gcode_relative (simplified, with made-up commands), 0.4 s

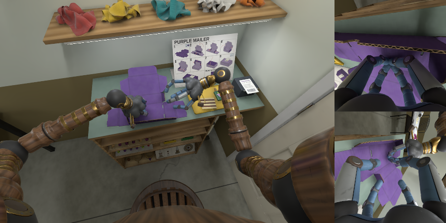R 605 -99 984, 0 86 -51, 68 37 63, 80, tips 0 -50 179, 50 0 179, 0 50 179, -49 1 179. L 617 80 878, 34 -28 -90, -61 67 -43, 0, tips 0 7 174, 11 -4 176, -2 -11 177, -15 0 175. Base. Head -7 57. Camera 104 -10 1644, 54 -7 -84, -13 -99 0

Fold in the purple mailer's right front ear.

T1 G91 G1 X-98.4 Y2.4 Z-11.8 A-14.4 B10.0 C2.7 S79.6
T2 G91 G1 X0.0 Y0.5 Z-0.1
T2 M100 (thumb) 0.0 1.3 0.6
T2 M100 (index) 1.0 0.1 0.5
T2 M100 (middle) 0.0 -1.0 0.5
T2 M100 (ring) -1.0 0.0 0.5
